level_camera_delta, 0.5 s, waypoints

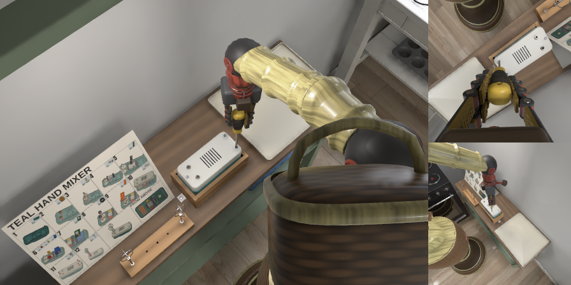R 56 1115 572, -1 100 -2, -99 -1 -14, 30. Base. Camera 1439, -1 91 41, 100 1 0

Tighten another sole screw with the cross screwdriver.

R503509503501493499491 B500500500
